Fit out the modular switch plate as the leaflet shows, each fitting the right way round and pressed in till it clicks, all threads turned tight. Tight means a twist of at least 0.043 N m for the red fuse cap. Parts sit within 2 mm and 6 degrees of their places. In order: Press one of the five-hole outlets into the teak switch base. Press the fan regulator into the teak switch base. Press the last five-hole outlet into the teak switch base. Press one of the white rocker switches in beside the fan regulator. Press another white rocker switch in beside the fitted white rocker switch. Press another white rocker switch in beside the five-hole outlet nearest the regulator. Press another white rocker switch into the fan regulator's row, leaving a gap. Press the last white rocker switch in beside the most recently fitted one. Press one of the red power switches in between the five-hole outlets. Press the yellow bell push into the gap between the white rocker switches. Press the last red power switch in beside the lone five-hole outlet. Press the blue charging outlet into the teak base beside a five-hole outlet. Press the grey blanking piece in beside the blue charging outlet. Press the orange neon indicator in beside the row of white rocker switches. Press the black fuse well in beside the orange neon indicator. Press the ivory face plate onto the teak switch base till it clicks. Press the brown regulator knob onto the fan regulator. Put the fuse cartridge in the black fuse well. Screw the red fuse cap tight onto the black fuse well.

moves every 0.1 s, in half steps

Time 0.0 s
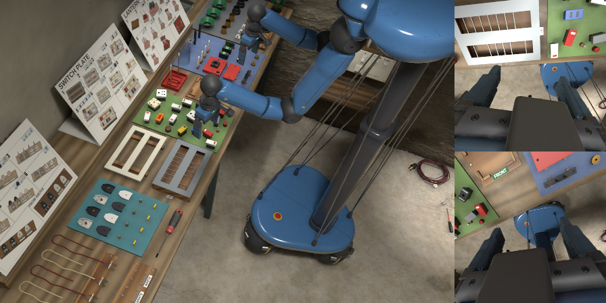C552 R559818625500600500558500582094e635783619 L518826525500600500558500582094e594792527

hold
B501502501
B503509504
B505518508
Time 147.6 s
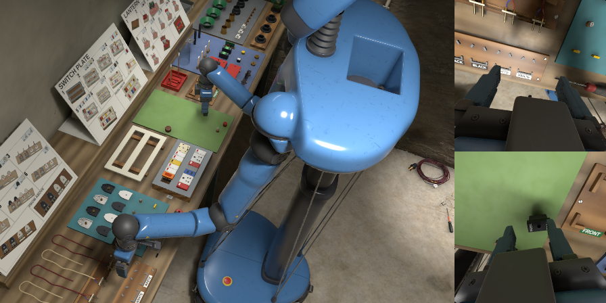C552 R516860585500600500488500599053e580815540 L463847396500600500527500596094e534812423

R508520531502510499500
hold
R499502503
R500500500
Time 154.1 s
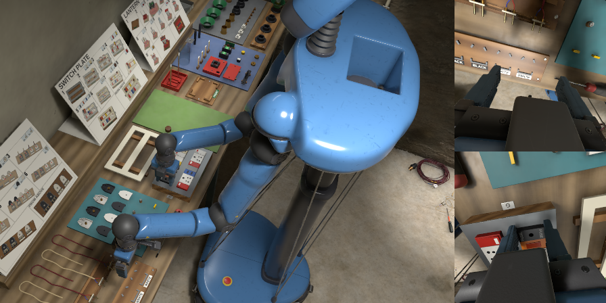C552 R483865487500600500406500534044e556809521 L463847396500600500527500596094e534812423

R500508500
R500512500
R500516500
R500520500
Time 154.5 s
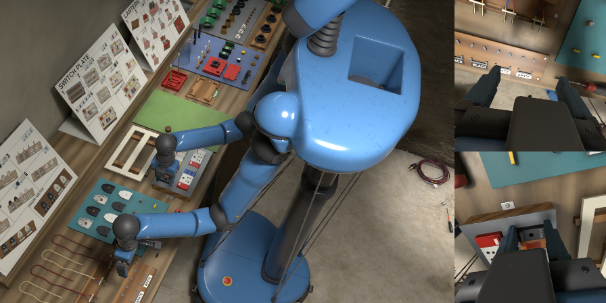C552 R483865487499600500406499534044e555809521 L463847396500600500527500596094e535812423

R500522500
R500526500
R497500499500500500500
hold
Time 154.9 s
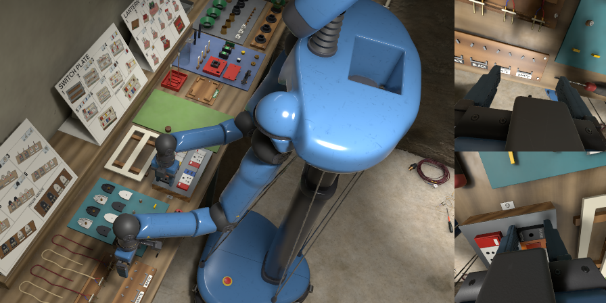C552 R483865487500600500406500534044e555809521 L463847396500600500527500596094e535812423

R499500498
hold
hold
hold
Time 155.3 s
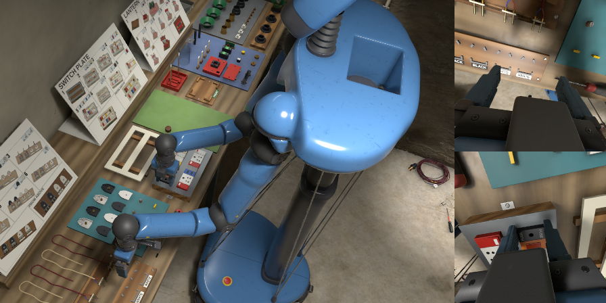C552 R483865487500600500406500534044e555809521 L463847396500600500527500596094e534812423

R500500500500500500510
R500500500500500500506
hold
hold
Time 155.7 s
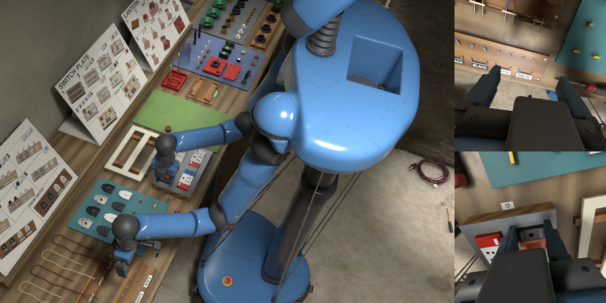C552 R483865487500600500406500534046e555809521 L463847396500600500527500596094e534812423

hold
hold
R500492500
R502472499
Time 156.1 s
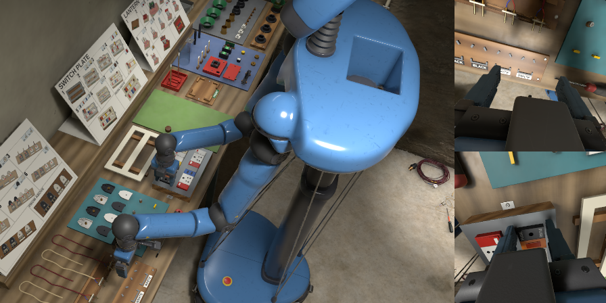C552 R483864487500600500406500534050e555809521 L463847396500600500527500596094e534812423

R493460507
R475468528
R454482551
R432494572
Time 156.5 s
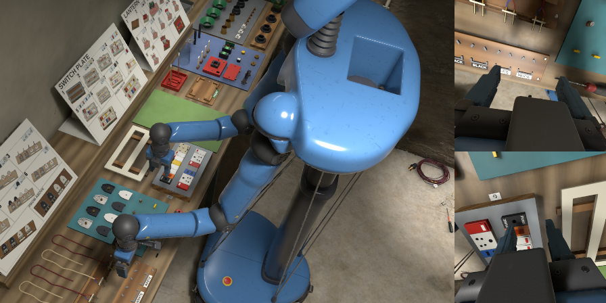C552 R476858495500600500406500534050e552808522 L463847396500600500527500596094e534812423

R420498585
R416500590
R419500588
R426498584
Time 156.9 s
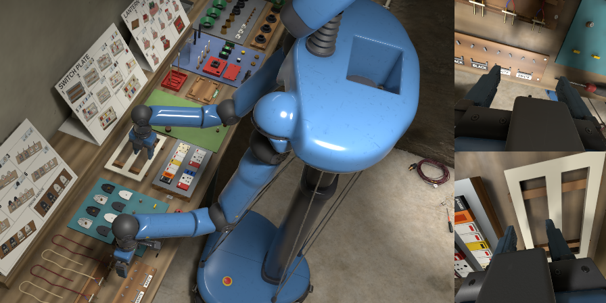C552 R458858515500600500406500534050e538801527 L463847396500600500527500596094e534812423

R438498569
R458500546
R477500524
hold
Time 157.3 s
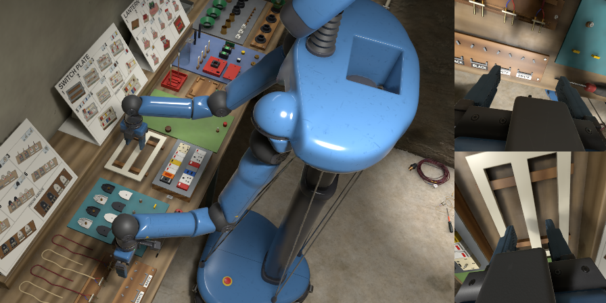C552 R449858524500600500406500534050e529795530 L463847396500600500527500596094e534812423

hold
hold
hold
R500520500
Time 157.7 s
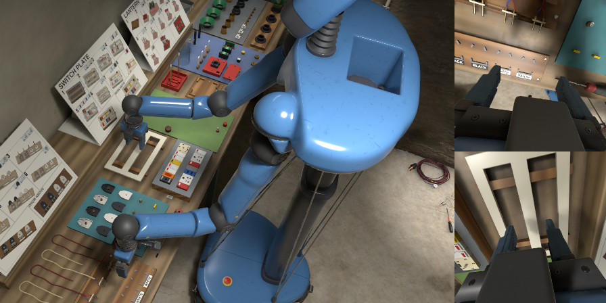C552 R449858523500600500406500534050e529795530 L463847396500600500527500596094e534812423

R502540499
R502548499
R502544499
R502534499
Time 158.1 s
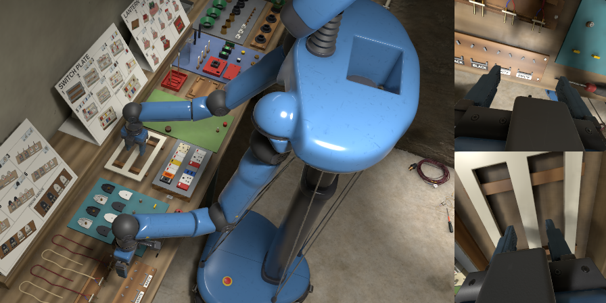C552 R450868523500600501406500534050e528794530 L463847396500600500527500596094e534812423

R500522500
R498512501
R500508500
hold
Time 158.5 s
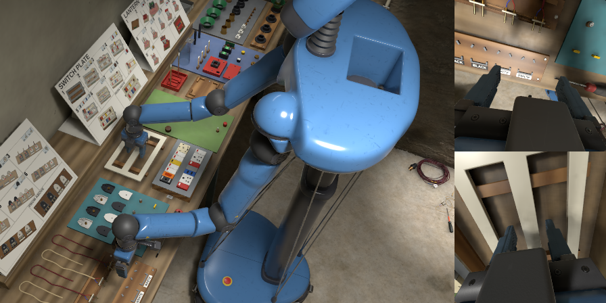C552 R450872523500600500406500534050e527793530 L463847396500600500527500596094e534812423

hold
hold
R500500500500500500466
hold
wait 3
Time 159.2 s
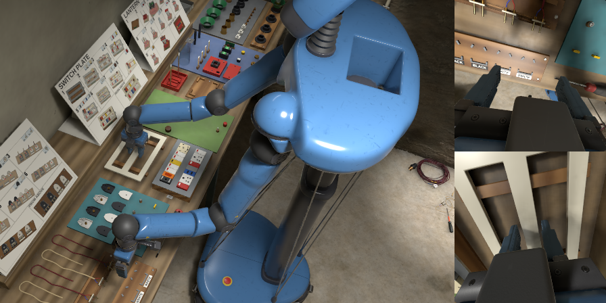C552 R449872523500600500406500534030e527793530 L463847396500600500527500596094e534812423

hold
hold
hold
R500490500
